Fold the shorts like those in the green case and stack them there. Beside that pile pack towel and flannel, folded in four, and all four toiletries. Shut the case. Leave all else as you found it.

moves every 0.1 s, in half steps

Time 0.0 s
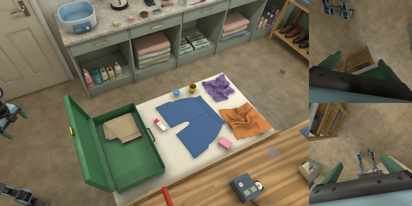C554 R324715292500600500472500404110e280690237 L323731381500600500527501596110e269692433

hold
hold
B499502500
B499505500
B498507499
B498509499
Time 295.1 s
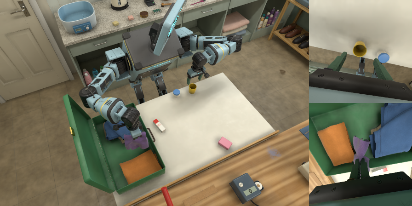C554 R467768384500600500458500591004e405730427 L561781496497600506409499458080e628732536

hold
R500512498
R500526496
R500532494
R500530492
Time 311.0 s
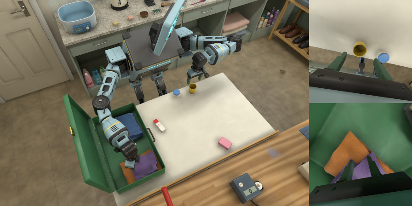C554 R462804358500600500516500599040e419744422 L561781496497600506409499458080e628732536

hold
R500502502
hold
hold
R500500498502500500507
R500500494502500500513
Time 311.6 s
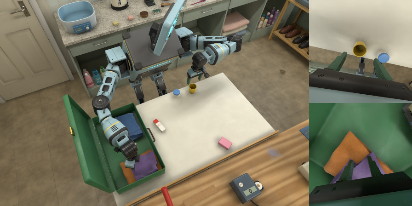C554 R462804358500600500516500599047e419744422 L561781497497600506409499458080e628732536

R500498492
R498496494
R498486496
R500476496498500500503
R500468496
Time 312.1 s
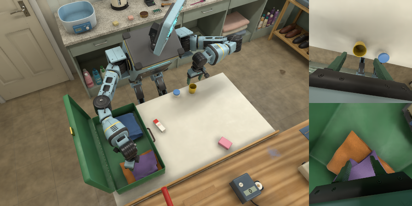C554 R461802357500600500515500599056e421743422 L561781496497600506409499458080e628732536

R502466500500500500505
R514462510500492500500
R526454520500486500504
R532450526500482500500
R534450526500482500505
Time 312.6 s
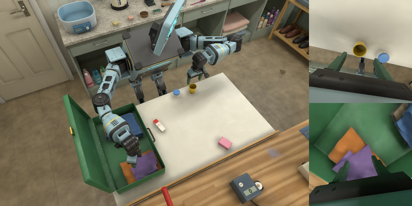C554 R466790360500600500507500600065e421738422 L561781496497600506409499458080e628732536

R534450524500482500500
R530454522502482500500
R520472516
R506492506500496500500
R500500500
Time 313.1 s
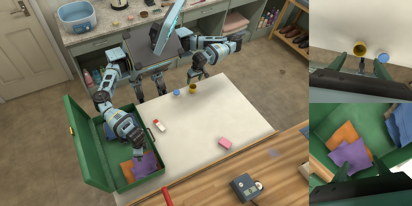C554 R472780365500600500495500600070e422734423 L561781497497600506409499458080e628732536

hold
R504500504 L500504500502500500497
R520496522502506502500 L500522502
R538490540502510504500 L500542504504500502500
R548486552500512504500 L500552506506500504500
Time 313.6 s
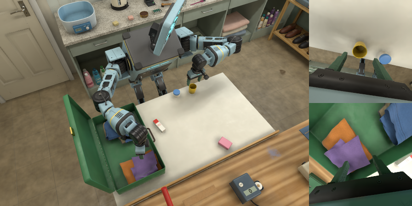C554 R477779369499600501498499600070e423733423 L561786497496600508409500458077e628735536

R548488554502512504500 L502554508506500504500e504524500
R544490554502512504500 L500548504504500502500e502516500
R544490554502512504500e514486500 L500542502e502518496
R544490556502512504500 L500540502
R542492556502512502500 L500538502500500500496
